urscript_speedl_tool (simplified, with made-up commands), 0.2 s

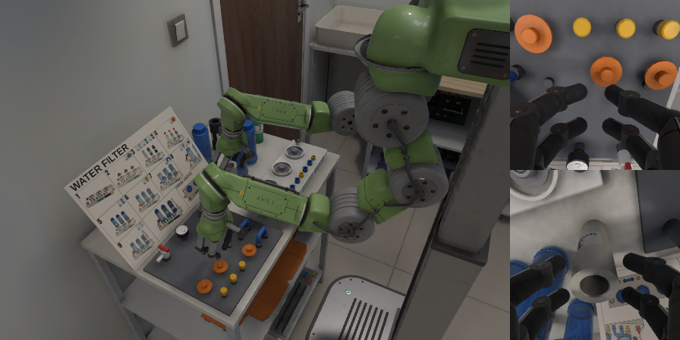R -122 791 921, -15 98 15, -70 0 -71, 52, tips 18 -34 147, 18 34 147, -18 34 147, -18 -34 147. L -150 828 636, -12 99 7, -50 0 -87, 15, tips 18 16 147, 18 -15 147, -18 -15 146, -18 16 146. Base. Camera 912, -4 66 75, 100 5 0

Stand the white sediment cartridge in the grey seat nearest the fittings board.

right: speedl(in_tool([0.008, -0.001, 0.024, 0.00, 0.00, 0.00]), a=5)
right: rq_move(149)
right: set_thumb([0.000, 0.000, 0.000])
right: set_index([0.000, 0.000, 0.000])
right: set_middle([0.000, 0.000, 0.000])
right: set_ring([0.000, 0.000, 0.000])
left: speedl(in_tool([0.000, 0.000, 0.000, 0.00, 0.00, 0.00]), a=5)
left: rq_move(224)
left: set_thumb([0.000, 0.000, 0.000])
left: set_index([0.000, 0.000, 0.000])
left: set_middle([0.000, 0.000, 0.000])
left: set_ring([0.000, 0.000, 0.000])
set_base([0.000, 0.000, 0.00])
